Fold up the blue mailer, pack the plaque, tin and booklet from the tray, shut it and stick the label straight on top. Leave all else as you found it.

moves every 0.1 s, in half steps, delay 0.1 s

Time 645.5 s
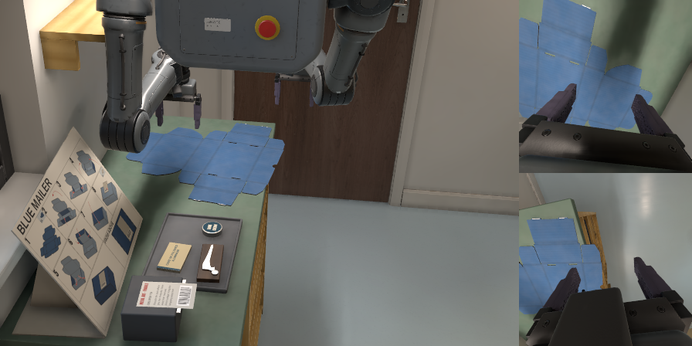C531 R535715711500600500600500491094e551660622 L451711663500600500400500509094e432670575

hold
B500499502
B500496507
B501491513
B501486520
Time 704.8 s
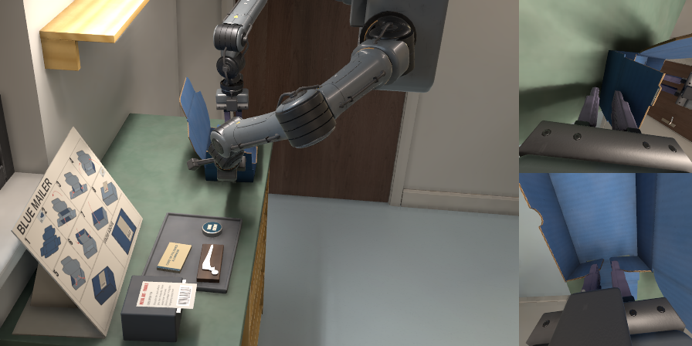C531 R489735700505600499400505501022e513634761 L488734638501572570501430572032e527642540

L502488545477500501500
L503492551470500500508
R505522507 L501500547465500500500
L501510541460500502507
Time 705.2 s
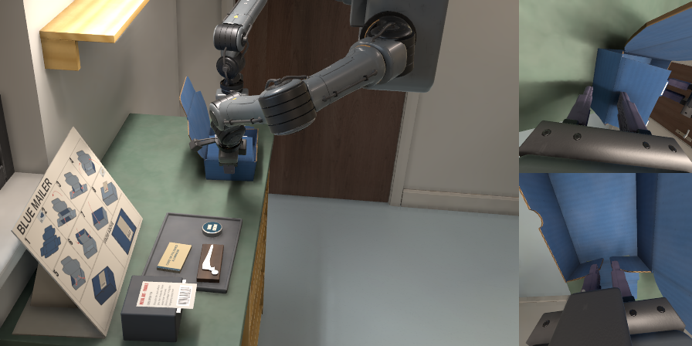C531 R489734700505600499400505501023e513634761 L488731647500583556501444583044e518640548

L496520531452498511500e425472610
L493518523451496521500e432468617
R506512505501500499497 L491510516470498519500
hold
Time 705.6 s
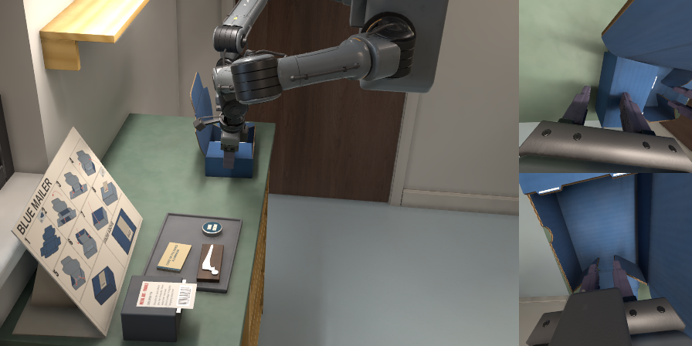C531 R489736701505600500400505501026e513635761 L487733654494595530503470595051e503634570

L501514501496498502500
hold
hold
L501510501
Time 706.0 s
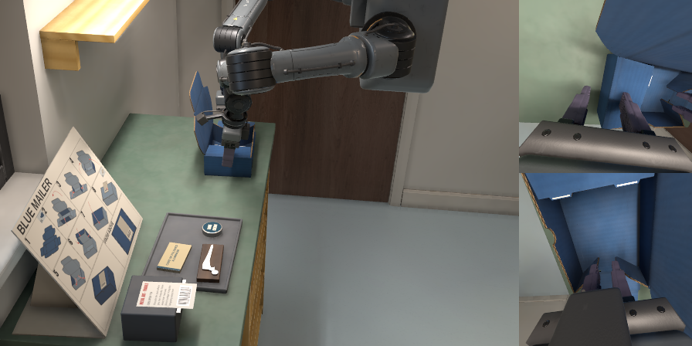C531 R489736701505600500400505501023e513635761 L486733655488597521504479598051e501633574

hold
hold
hold
hold
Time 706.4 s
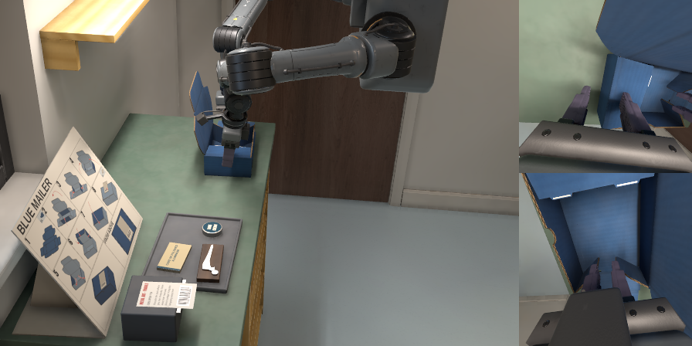C531 R489736701505600500400505501023e513635761 L486733655488597521504479598051e501633574

hold
hold
hold
L486520528495500517493
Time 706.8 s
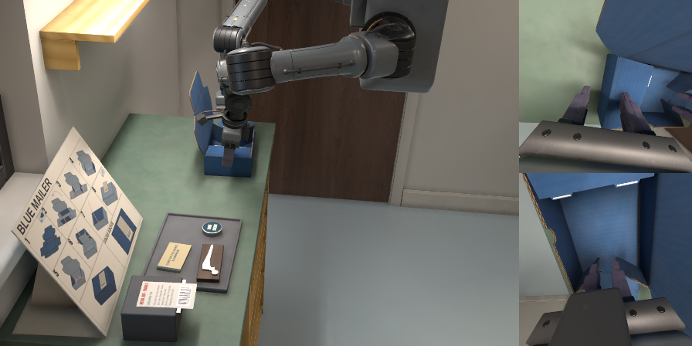C531 R489736701506600500400506501023e513635761 L486733655488597521504479598051e501633574

L473532548489502533483
L475540537486500539500
L482536505486496539478
L482530487486494539500
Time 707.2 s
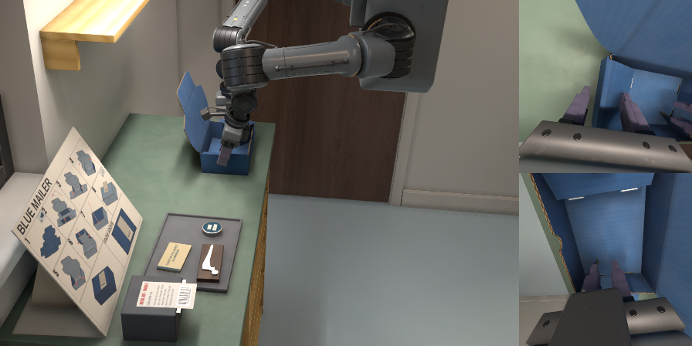C531 R489737701506600500400506501022e512635761 L482736662474595517508484598050e497636586

L482528484488492537500
L488528489489492527500
L493526493490492518470
L497518492492496509500
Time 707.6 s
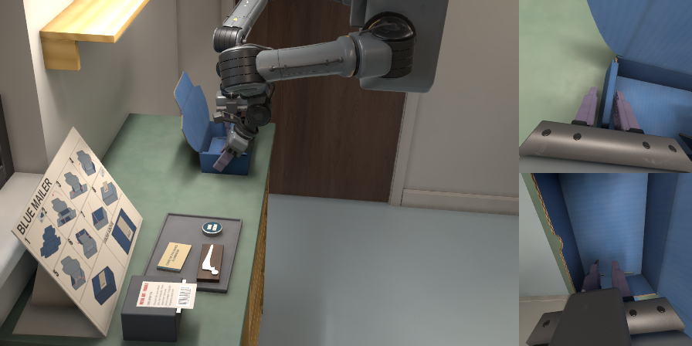C531 R489737701506600500400506501022e513635761 L479742661448585508507495600030e496641596

L499512480
L500510482
R506506500500500500500 L499508483
L498506485
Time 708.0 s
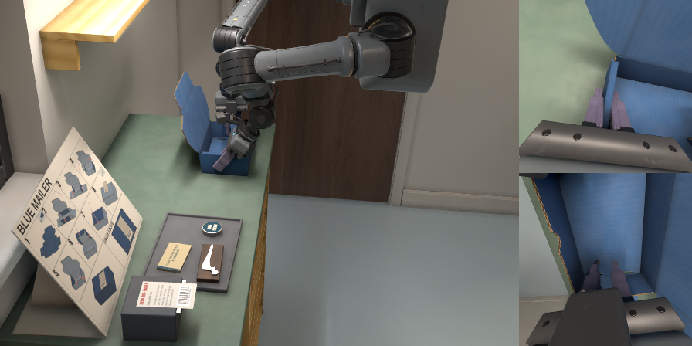C531 R489736701505600500400505502022e513635761 L478743660443582504506499600013e496643599

L496502486
L498500487
L497496489
L495496493
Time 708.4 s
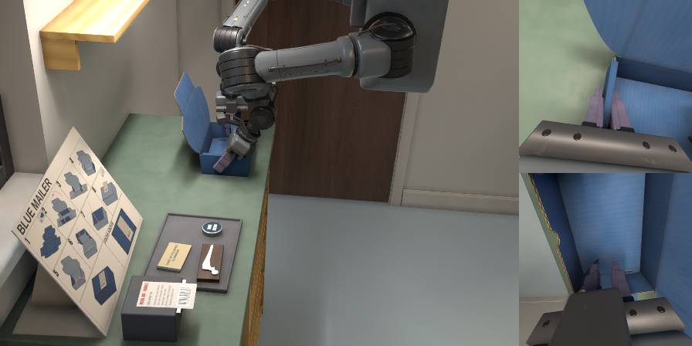C531 R489736701505600499400505502022e513635761 L478743659443582504506499600013e496643598

hold
hold
L495510493500494500507
L495520493
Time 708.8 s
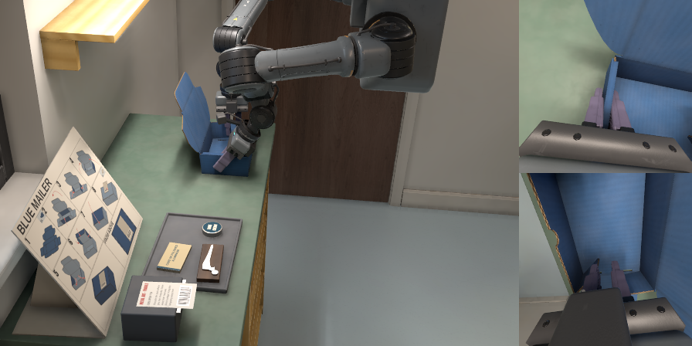C531 R489736700505600499400505502022e513635761 L478742659443582504506500600013e496642598

L497524494
L497534494
L498536493499496499507e502516507
L498538493e501516511
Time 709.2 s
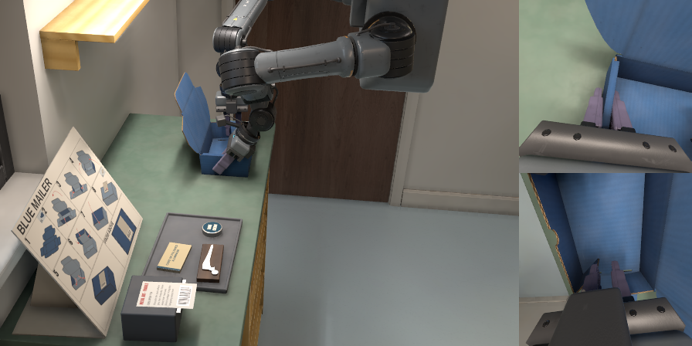C531 R489736700505600499400505502022e513635761 L478744659443582504506499600015e496644598

L497536494
hold
L495530493499496510500
hold
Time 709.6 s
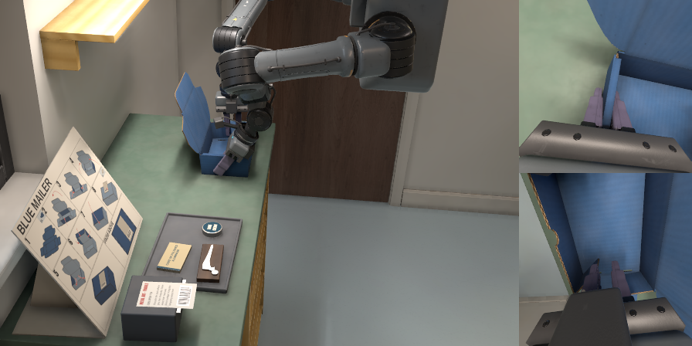C531 R489737700505600499400505501022e513635761 L479745659447584504506499600015e496643598

L494530495
L494532495
L494536495
L494538495
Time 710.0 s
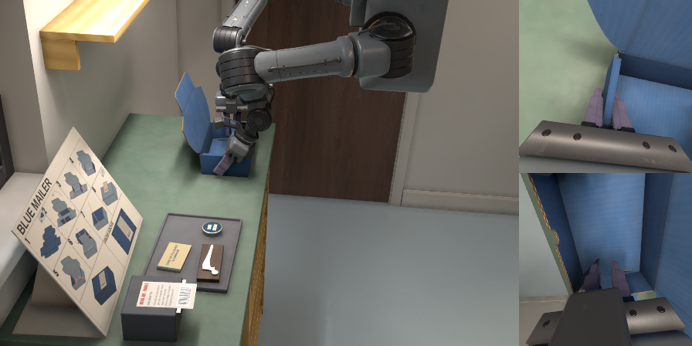C531 R489737700505600499400505501022e513635761 L479746659447585503506499600014e496643598

L494540495
hold
hold
hold
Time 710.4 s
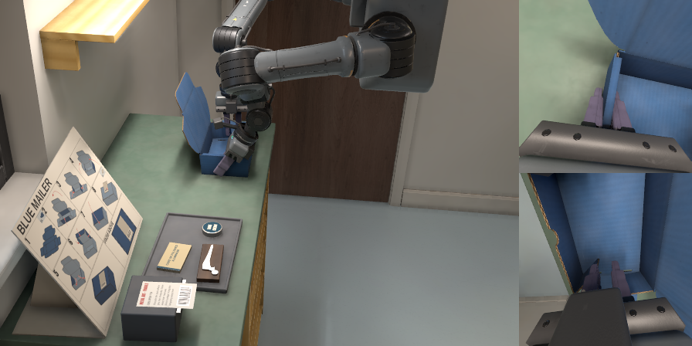C531 R489737700505600500400505501022e513635761 L479746659448585504506499600014e496643597

L493540493
L493542493
L493544493
R504502501 L504502501500500500500
hold
R504502501
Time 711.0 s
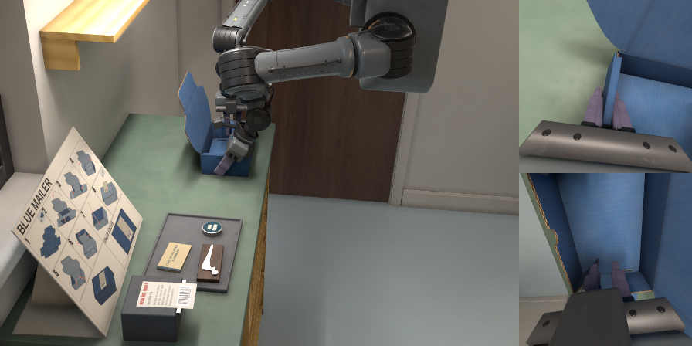C531 R489736701506600500400506502022e512635761 L479745659449586504506499600015e496643597

hold
hold
L496502496500496508490
L493502493499494516500
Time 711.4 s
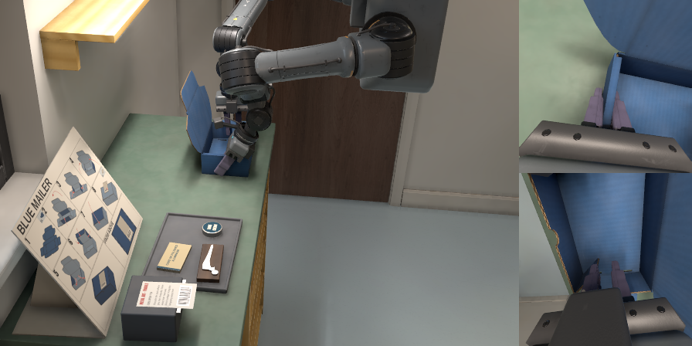C531 R489736701505600500400505501022e512635761 L479746659448585504506499600014e496643597

L491504492
R500502503500500500478
R502490510500494500500
R503476524500486500500
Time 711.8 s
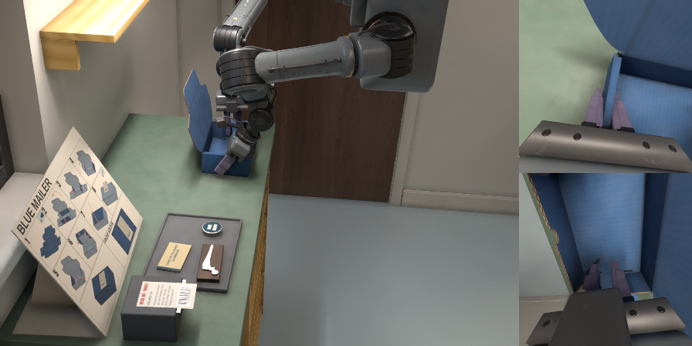C531 R489736701505600500400505501022e513635761 L479745659445584504505499600014e496643598

R502470545499468501500 L491508495
R499472561497450503500
R498480571497440503500 L491508498500500508500
R499488572496436504500
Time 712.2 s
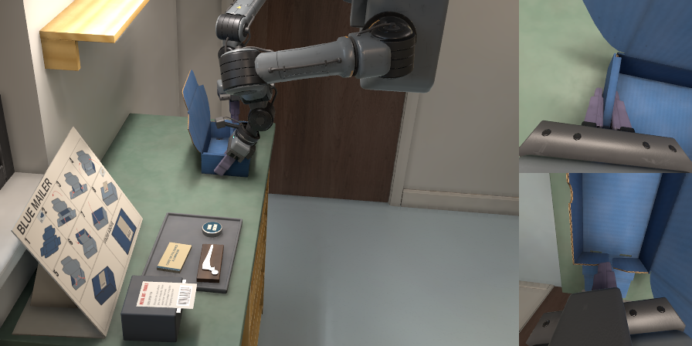C531 R489730710504600500403504478000e516629769 L479745658446584502504500600013e496643598

R501500571496434504500e535480551
R501510571497434503500e532484542
R499520569497434503500e533492544
R502528569496434504500e532500537
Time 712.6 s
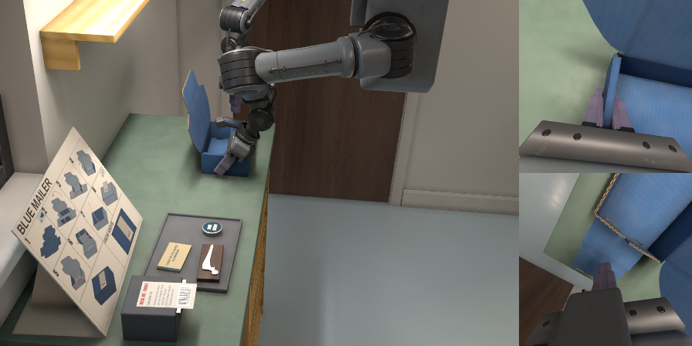C531 R489730726502600499425501434000e524625780 L479745658446584503504500600013e496643598

R502534566496434504500e533514538
R502538561496434504500e535526539
R503540554497440503500e528530531
R502534545497450503500e525530526
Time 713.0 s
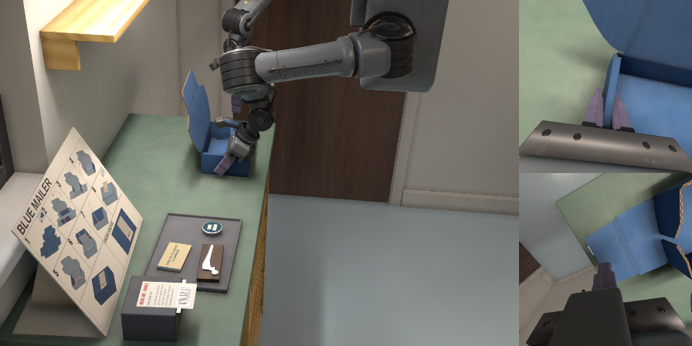C531 R490738742500600496472496404000e531628789 L479745658446584503504499600013e496643598

R499524531500464503500e518522513
R500516518500478503500
R500508508499490501500
hold
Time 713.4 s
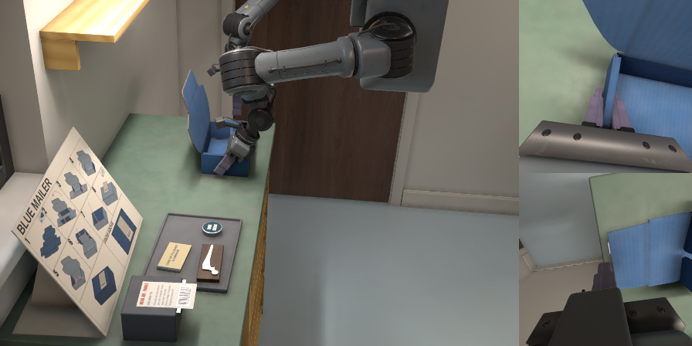C531 R490743748500600495496495400000e535632793 L479745658446584503504500600013e496643598

L494508497
hold
R499502499503500500500
R494514500511500499500
R490524499517502499500
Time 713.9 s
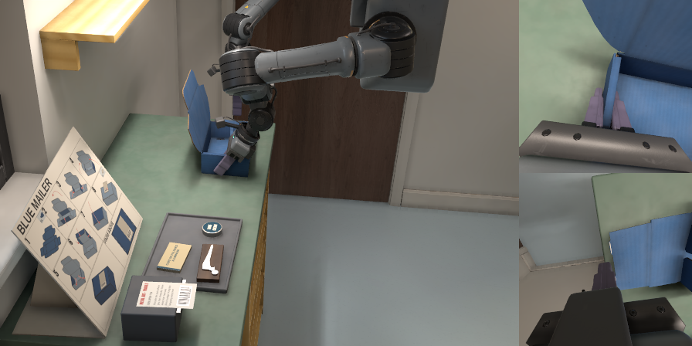C531 R490743748500600496496495400000e535632793 L479745658445584503504500600013e496643598

R491524498511502499500
R497520497
R501512493
R499504489
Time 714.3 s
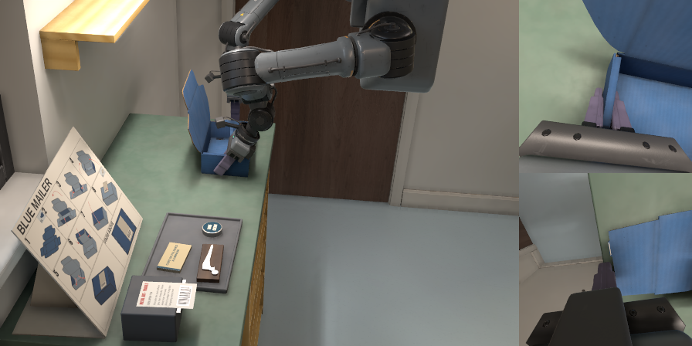C531 R489748747500600503495503400000e530635787 L479745658445584503504500600013e496643598

R501502487497500500500
R501502484489500501500
R501498487472500501500
R501492487455500502500
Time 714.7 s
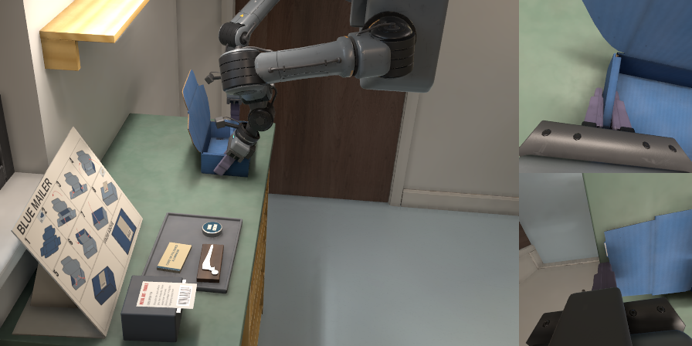C531 R489748746500600501495501400000e530635788 L479745658445584503504500600013e496643598

R502486486444500503500
R501480487438500503500
R499474483435500503500
R498472479439500504500
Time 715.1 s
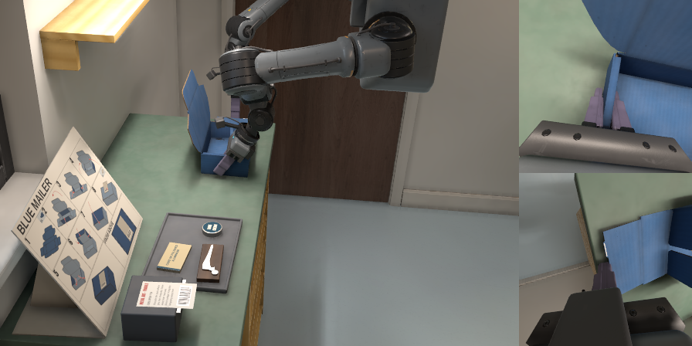C531 R489746745499593463494463407000e544638799 L479745658445584503505500600013e496643597

R498470469448500504500e528516514
R499470459459500503500
R499472456473500503500
R499474453485500502515
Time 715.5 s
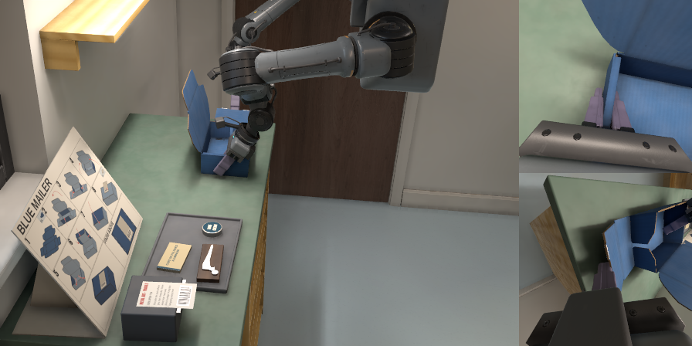C531 R488740739497573431496431428000e551642803 L479745658445584502504500600013e496643598

R497478446497500500500
R497482444504500498534
R500488435506498500500
R500492446508500500500
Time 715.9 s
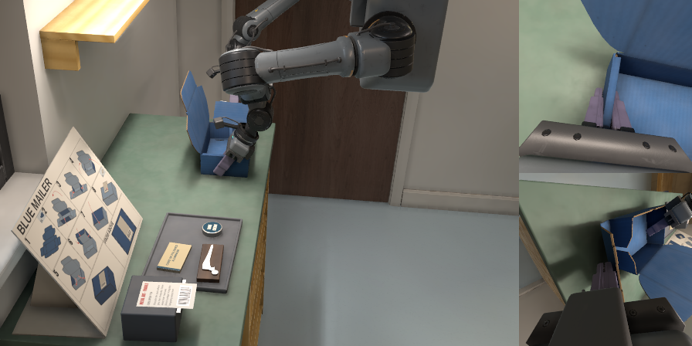C531 R487734729496570428496428430009e551642802 L478745658446584502504500600013e496643597

R498486460514500499500
R498486460517500499504
R498488455523500499500
R498492452530500497508e444476463
